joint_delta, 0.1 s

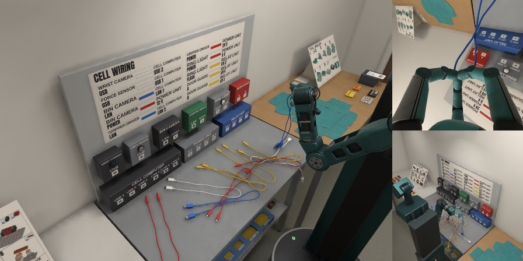R joints 91 29 129 -79 -107 -87, -122 -423 348, -62 -63 -47, 72 -69 -3, 0, tips 0 -6 138, 6 3 137, -8 4 139. Torso joints 674. Base. Camera 1018 -64 976, -61 -50 -61, -64 77 1

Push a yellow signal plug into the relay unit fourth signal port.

R484575489466485435507t500514488i483490483m520488482 B500500500
